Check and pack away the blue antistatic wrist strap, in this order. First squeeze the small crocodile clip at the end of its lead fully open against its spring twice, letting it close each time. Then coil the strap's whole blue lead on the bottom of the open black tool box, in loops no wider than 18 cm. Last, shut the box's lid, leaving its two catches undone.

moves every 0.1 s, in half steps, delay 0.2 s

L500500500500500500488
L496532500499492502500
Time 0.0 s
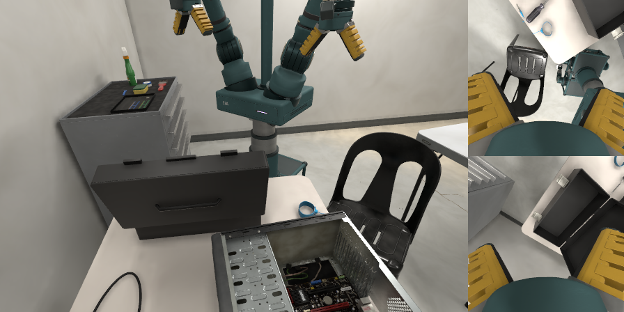C531 R471517456500600500576500435087e470463541 L560530407500600500424500565087e586461485

L488582502497480501475
L487612501496472500500
L484618502493468501463
L484618502492468503500
L483618504494470504484
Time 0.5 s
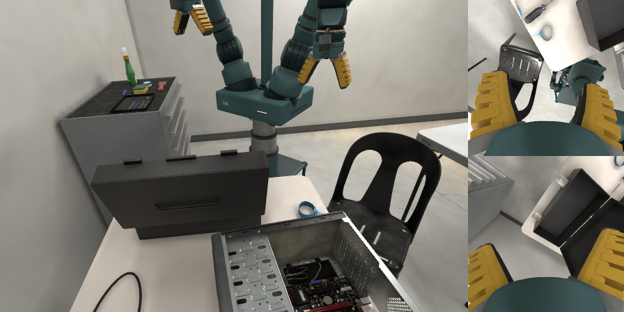C531 R471517456500600500576500435087e470463541 L557555407499600496412501547051e584463478

L484620502495468502500
L487620501493466501490
L488614502493470501500
L489602500495480502500
L492598499497488503500
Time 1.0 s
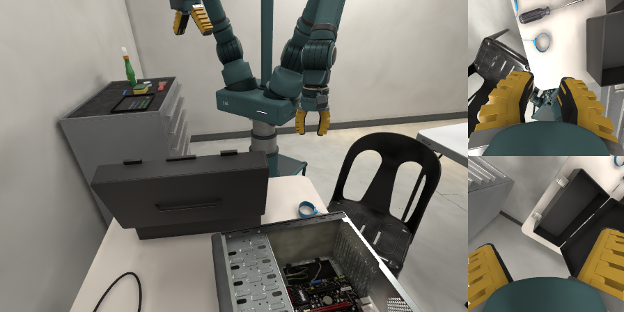C531 R471517456500600500576500435087e470463541 L553587408499600491402501520031e577470460

L496590498499496502497
L498586499
L498584499498500499497
L496584498
L499586497500500500497
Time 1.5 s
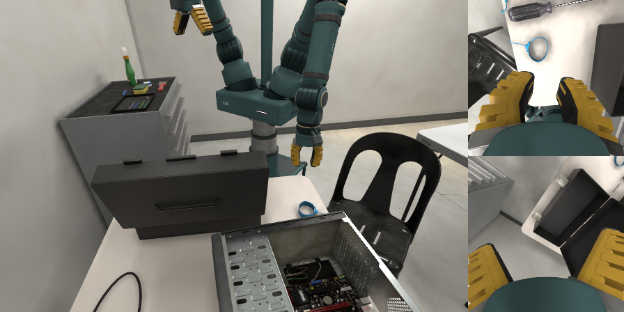C531 R471517456500600500576500435087e470463541 L552612407499600490401500516029e567484443

L502584496
L501586498500500500497
L499584497
L499586497
L501562498
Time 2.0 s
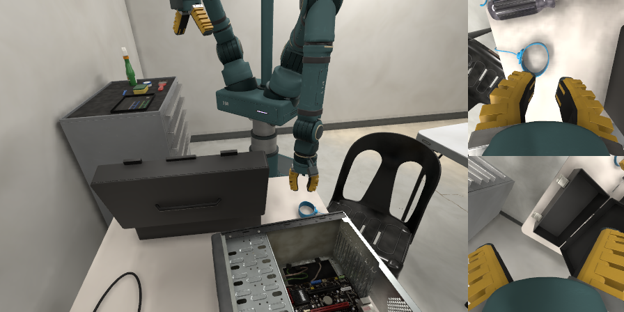C531 R471517456500600500576500435087e470463541 L552633407499600491401500516028e556502430

L500526500
hold
hold
L500502500
L497522497
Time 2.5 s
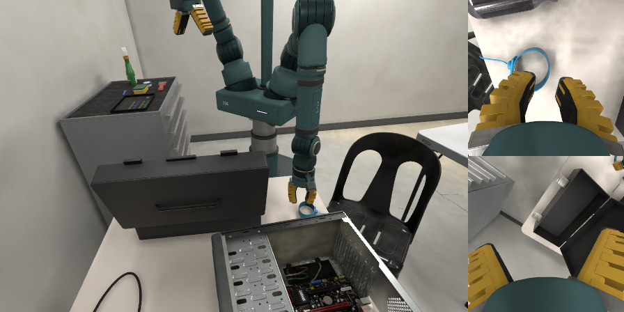C531 R471517456500600500576500435087e470463541 L552642407499600491401500516028e553510427

L494540493
L494540493
L495530496
L498526499
L499522497497498501472
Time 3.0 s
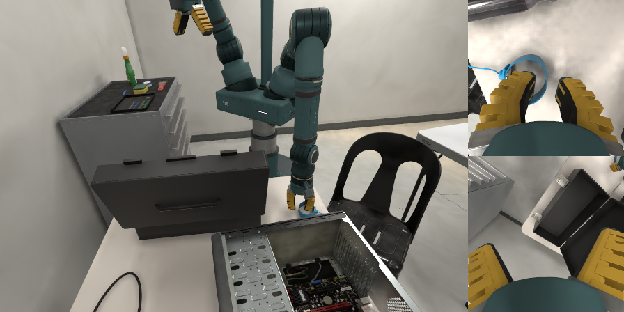C531 R471517456500600500576500435087e470463541 L550650405499600491401500516028e550518424

L501514498
L500504500500500500500
hold
hold
hold
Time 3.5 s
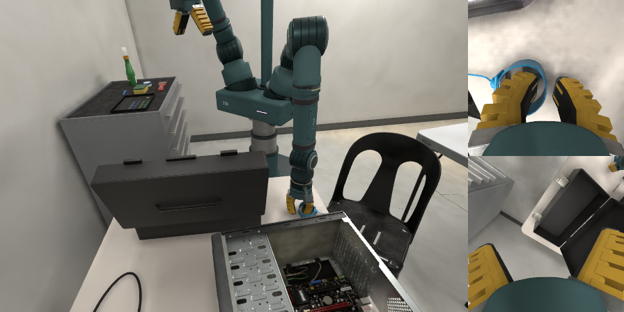C531 R471517456500600500576500435087e470463541 L551653405499599490401500516002e549521423

hold
hold
hold
L500468500
L499434502500498500500
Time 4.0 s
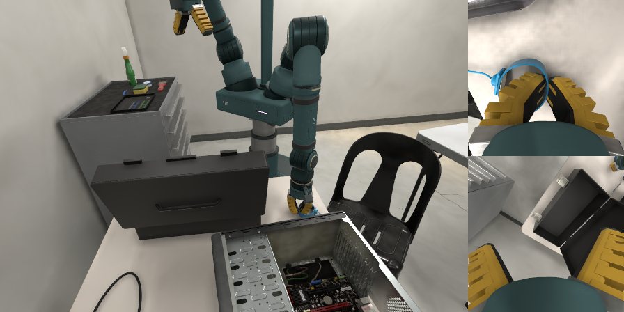C531 R471517456500600500576500435087e470463541 L551652405499600490401500516001e549521423

L501414503502486501500
L501412503501474503500
L499408502502464505500
L497404503502458505500
L488408504502452505500
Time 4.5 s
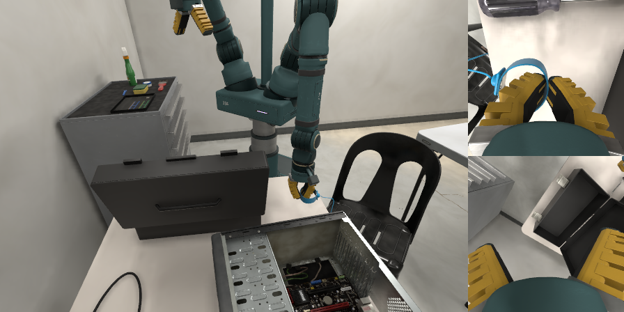C531 R471517456500600500576500435087e470463541 L550628406498600490400498494001e556500431

L468414504501444507500e508434549
L439442505503438508500
L414472507505432509500
L399492508503430508500
L392498509503432508500
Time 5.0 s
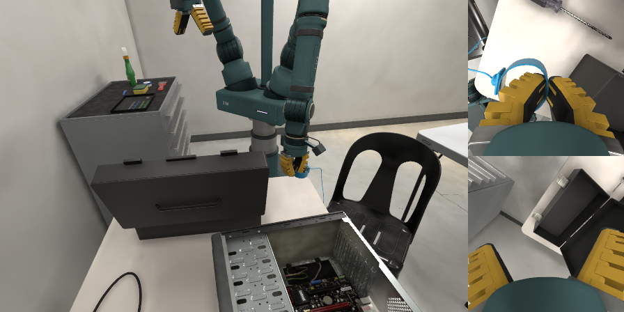C531 R471517456500600500576500435087e470463541 L535612407496600491420492440001e553486442

L395500508503434508500
L395500508503432508500
L395500508503434508500
L392500509503432508500
L397506507504432506500
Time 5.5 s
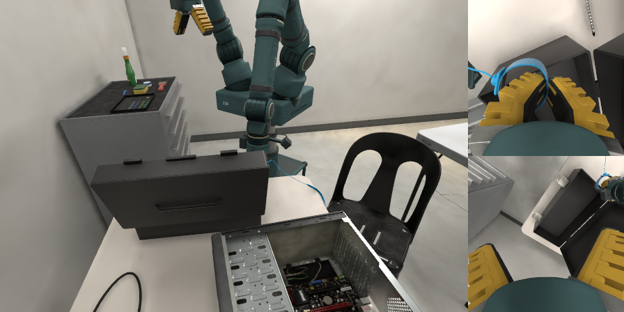C531 R471517456500600500576500435087e470463541 L509612410495600492467491406001e529488448

L404516507504434506500
L429542505502454505500
L455570503500476504500
L481586499
L494592498
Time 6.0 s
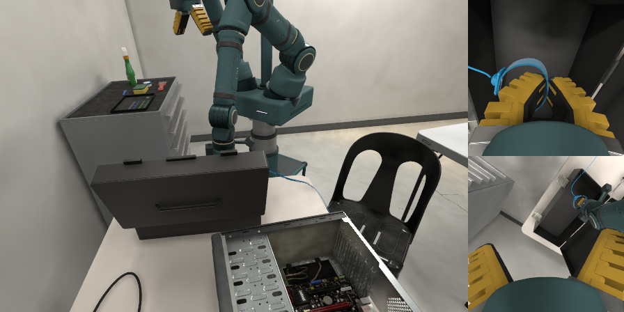C531 R471517456500600500576500435087e470463541 L486623411494600492516493402001e509499453

L499594497
L501590498500500500500
L501574498
L499552497
L498540499
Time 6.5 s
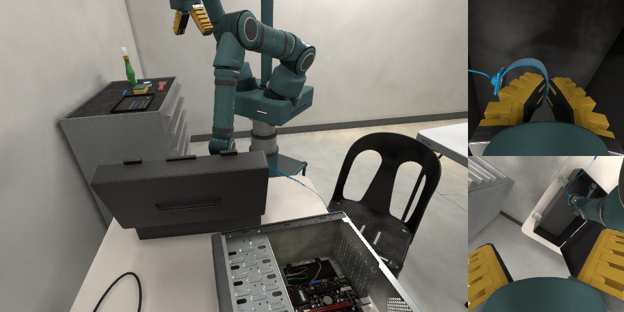C531 R471517456500600500576500435087e470463541 L486646410494600492516493402001e505519445

L498530499500500500518
L501518498
hold
hold
hold
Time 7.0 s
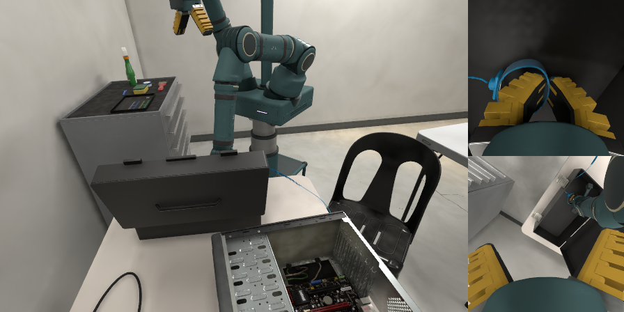C531 R471517456500600500576500435087e470463541 L486651410494600492516493402024e504525444

hold
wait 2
L501466503
L504430506
L503404503e519414521
L503392503e523410529
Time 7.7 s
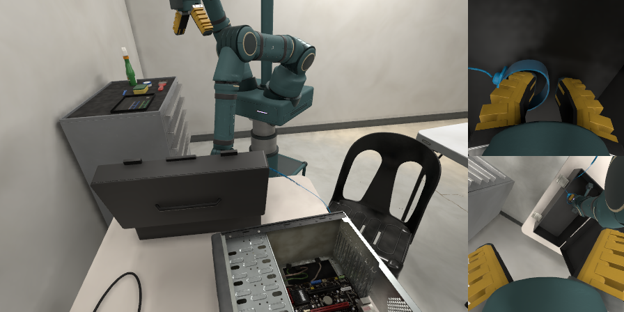C531 R471517456500600500576500435087e470463541 L486646411494600492516493402026e505518445

L502382501e522404540
L506382500e524410545
L524384495e538412540
L550398490500500500500e552422531
L584428481496502498500e564436512
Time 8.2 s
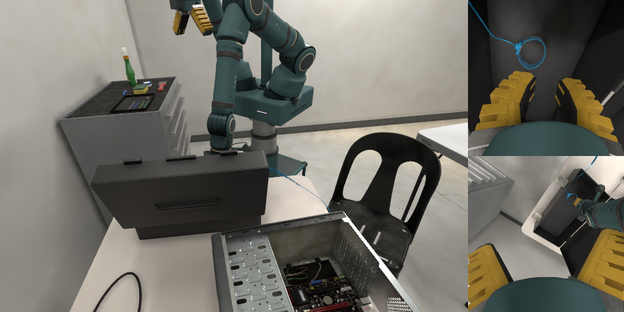C531 R471517456500600500576500435087e470463541 L489613411494599492516493402026e513493455

L613460474493504497503
L623480471492504499500
L625486470492502499505
L630488470493502497500
L629490472493502497508
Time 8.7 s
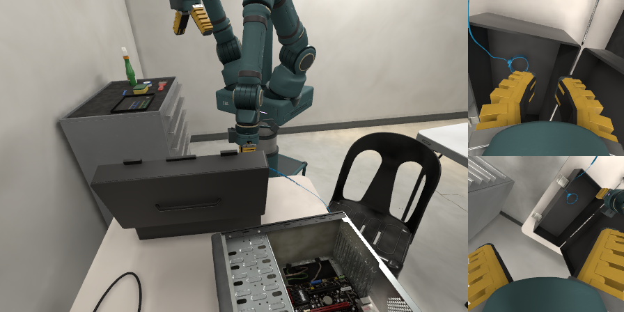C531 R471517456500600500576500435087e470463541 L517601404494599486514487402026e534481453

L627490471493502497500
L628490469492504499510
L628488469492504499500
L625490472492502499505
L627496471490502498500
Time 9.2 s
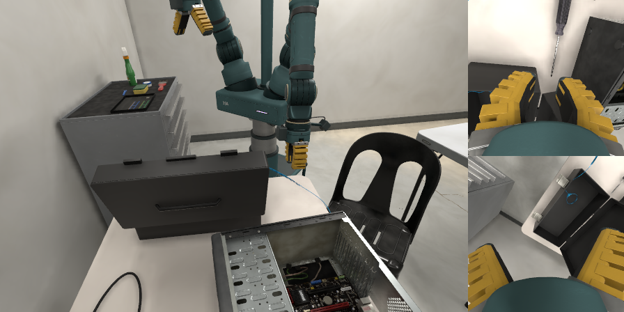C531 R471517456500600500576500435087e470463541 L552598396495598479510479403038e558478449

L621508470490504498497
L600530475
L577550476496500498496
L552572480
L528584486500500500497
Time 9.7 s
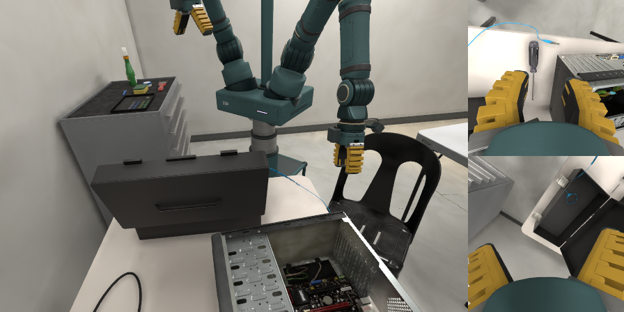C531 R471517456500600500576500435087e470463541 L580602389496596473508473404040e580484445

L513590490
L503592493498500499497
L498592495
L496594494500500500497
L497594492
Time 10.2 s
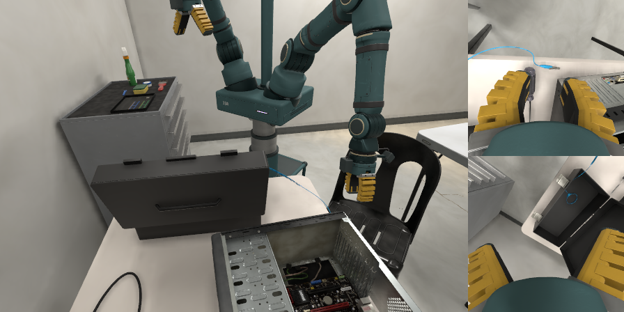C531 R471517456500600500576500435087e470463541 L586628385497596472508473404038e587504432

L499588493
L499554497
hold
hold
L500498500
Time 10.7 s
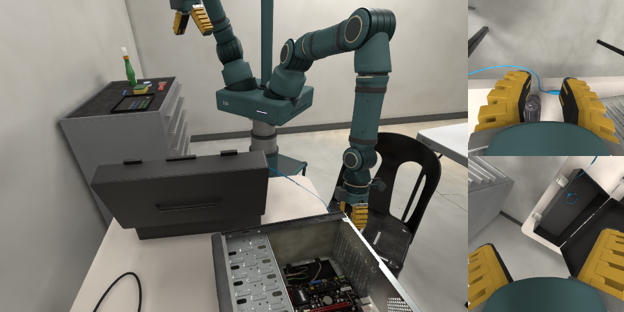C531 R471517456500600500576500435087e470463541 L586646384496596473508473404037e589519426

L501506498
L499526497
L498548499
L496554498
L495544496
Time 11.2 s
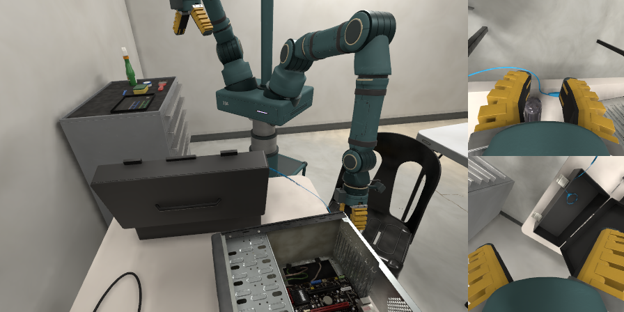C531 R471517456500600500576500435087e470463541 L585649384496596472508473404037e590524425

L488530497
L486518496498500499463
L491510496
hold
L500500500
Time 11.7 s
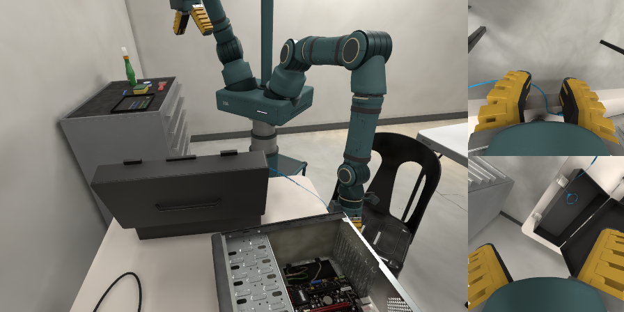C531 R471517456500600500576500435087e470463541 L583659383497596472508472404037e588532423

hold
hold
hold
hold
hold
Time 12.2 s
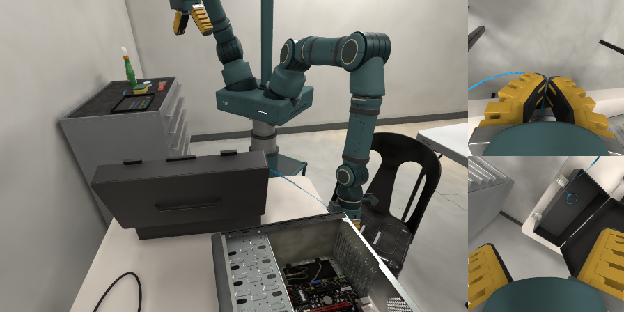C531 R471517456500600500576500435087e470463541 L583659383497596472508472404001e588532423

L504460502
L508420501
L511404500
L507408503502500501500
L504406502
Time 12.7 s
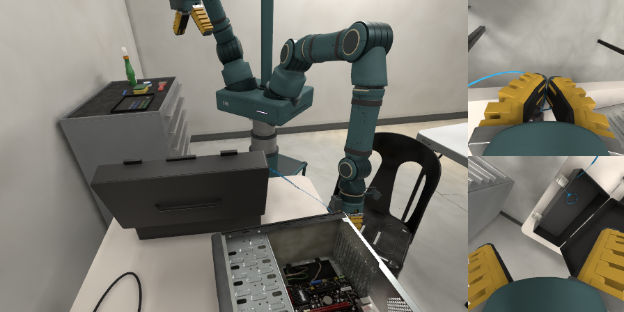C531 R471517456500600500576500435087e470463541 L584647383497596472508472404001e588519426

R501504498500502496494 L498406506
R506522500502510475500 L486408513
R514544504503518451489 L475414518499502502500
R514552502504522443500 L471432518496514505500
R515554500504522439483 L469446517494528510500
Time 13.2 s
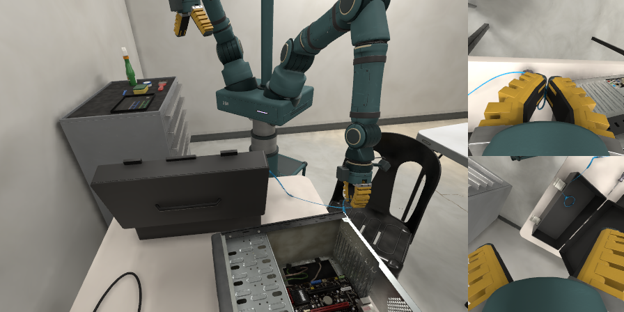C531 R472520456513599501572491431087e467464540 L583622385496596472508472404001e584497436

R518550499504522439500 L473460519490538513500
R517552501504522439493 L468462519487544514500
R517552501504524439500 L455450524487548516500
R514552502503524441492 L444438531486548518500
R514552502503522441500 L440432535486548518500
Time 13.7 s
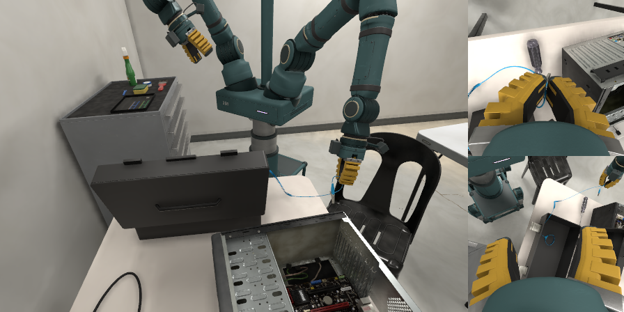C531 R477535457564577496541461418066e455470537 L574608391477592468482464409001e601489448

R515554500504524439493 L437432536486550518500e564498555
R515552500505524437500 L435434536486550518500
R515552500505524437492 L437432536486548518500
R515552500504524439500 L437432536486548518500
R514552502503522441492 L437434536488548519500
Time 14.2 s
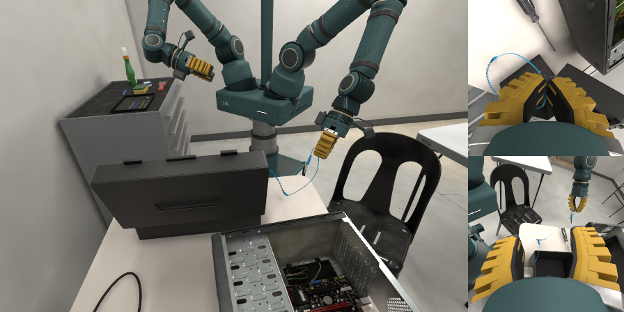C531 R481549457593531481497454411051e439484532 L557590401450583474451448430001e615487462

R514554502503522441500 L435434536487550521500
R515552500503524441492 L437432536485548520500
R515550500503524441500 L437432536486548518500
R513548501504522439492 L437432536486548518500e524528495
R509536499506522440500 L438432535488548519500
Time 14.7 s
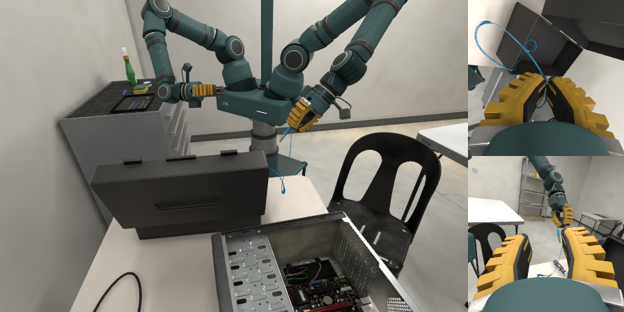C531 R486563457589478460455471416037e423511525 L540571412430571492436432464001e622490467

R510524498506522444500 L440432535488548519500
R521518491503516462500 L436430538488550519500
R534514482501508483500 L436432538486548518500
R541494469 L437432536486548518500
R539476469 L445438533489544517500
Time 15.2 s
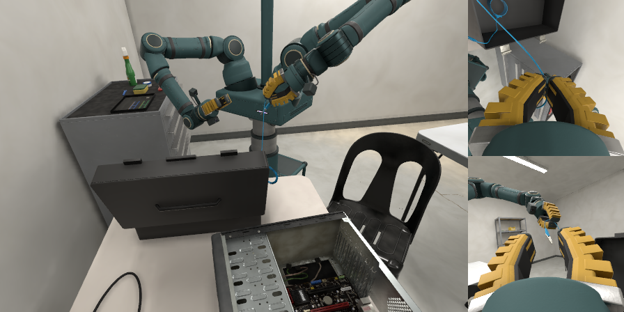C531 R490571455563444445434499425031e418537520 L522553422422559518440420503001e623496461

R526480480500500500500 L467462523494528510500
hold
hold
L501500498
hold
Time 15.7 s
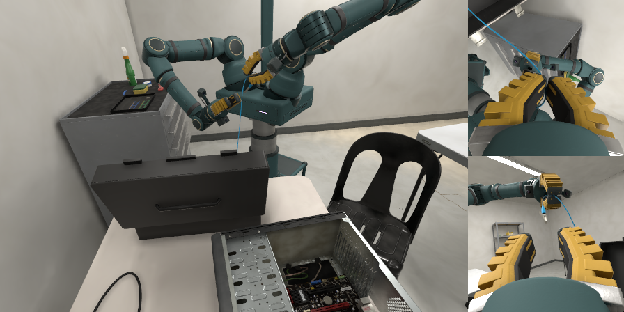C531 R497568450562444445433500425031e421536516 L513542428423554534451416523001e620499456

hold
hold
hold
hold
hold
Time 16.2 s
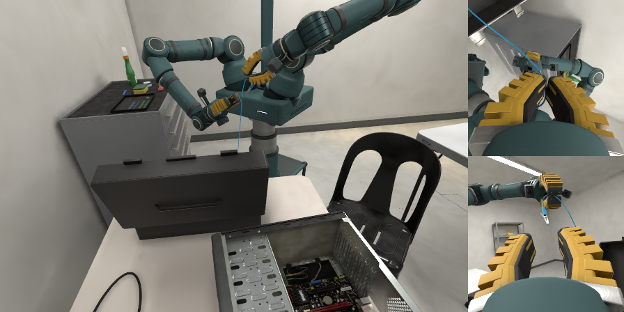C531 R497568450562444445433500425031e421536516 L513542428423554534451416523001e621499455

hold
hold
hold
hold
hold
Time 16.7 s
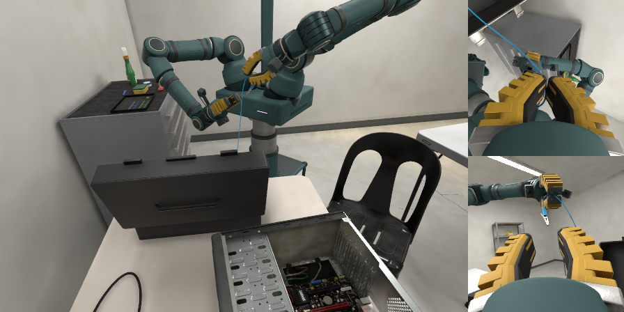C531 R497568450562444445433500425031e421536516 L513542428423554534451416523001e621499456

hold
hold
R521490481498488490496
R541478463498476480500
R552474454497470475500e546524441
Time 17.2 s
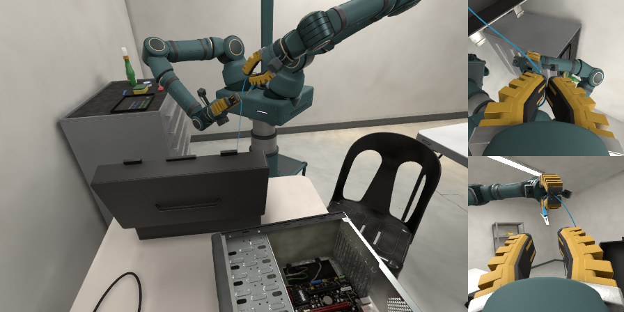C531 R498567448562442448436501423031e422537514 L513542428423554534451416523001e621499456

R547474459497472477500
R537474470498484484497
R528474479
R522476483
R524474484
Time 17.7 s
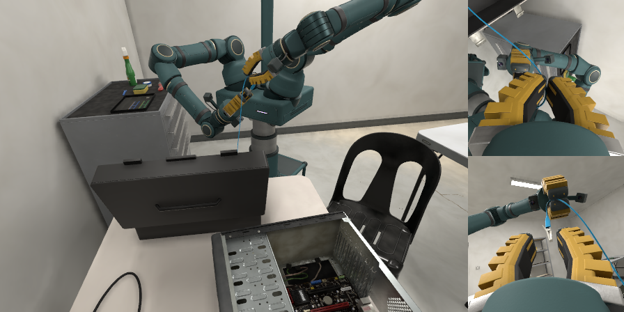C531 R509560439560430461453509412028e432541503 L513542428423554534451416523001e621499456

R524474484
R521476487
R512486492
hold
R500500500
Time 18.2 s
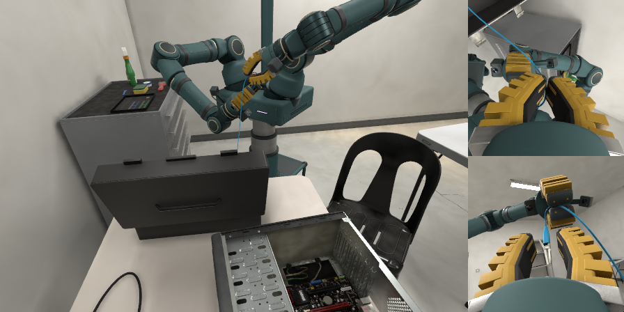C531 R515554435560430461453509412028e435539500 L513542428423554534451416523001e621499456

hold
hold
hold
R500500500500500500472
hold
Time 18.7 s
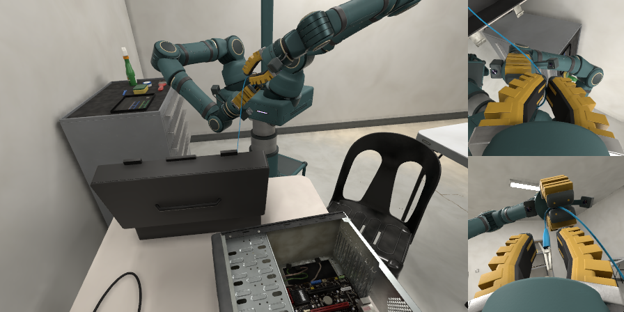C531 R515554435560431460453509412028e435539500 L513542428423554534451416523001e621499456

hold
hold
hold
hold
hold
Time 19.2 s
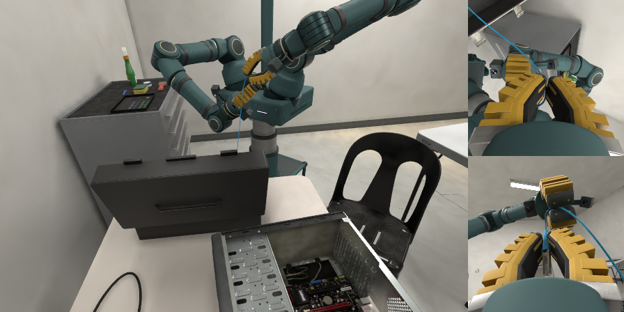C531 R515554435560431460453509412001e435539500 L513542428423554534451416523001e621499456

hold
R500500500500500500518
hold
hold
hold
hold
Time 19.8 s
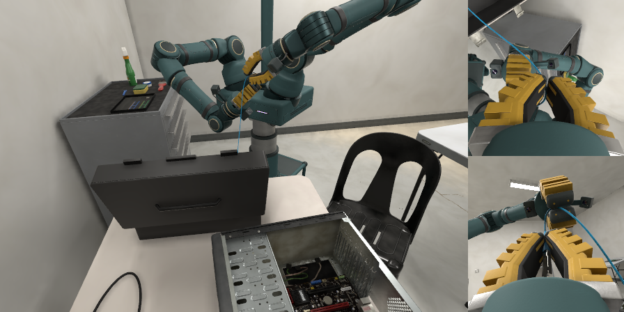C531 R515554435560430460453509412026e435539500 L513542428423554534451416523001e621499456

hold
hold
hold
hold
hold
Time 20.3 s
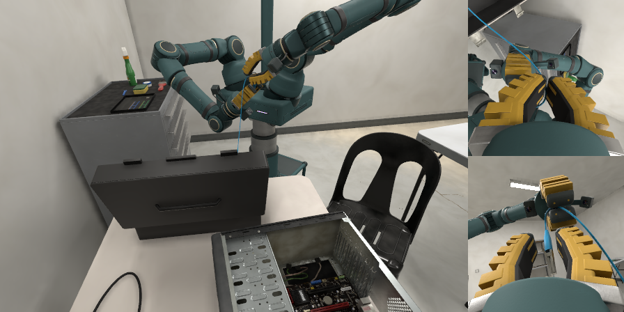C531 R515554435560430460453509412026e435539500 L513542428423554534451416523001e621499456

hold
hold
hold
hold
hold
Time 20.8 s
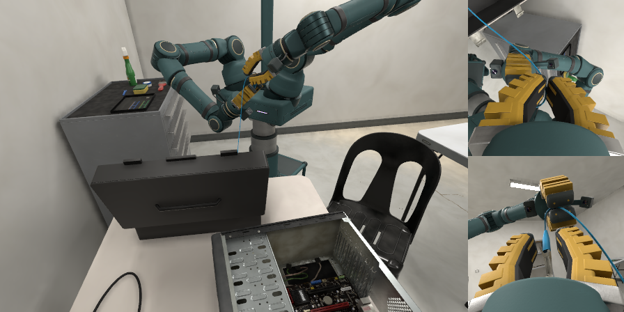C531 R515554435560430460453509412026e435539500 L513542428423554534451416523001e621499456

hold
R503504499491510507500
R505508498482520512474
R505506498487514510500
R503502499497504503500
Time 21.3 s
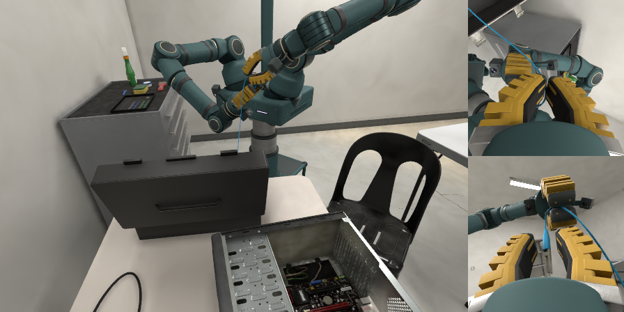C531 R516555435560431461445499417026e435539500 L513542428423554534451416523001e621499456

hold
hold
hold
hold
hold
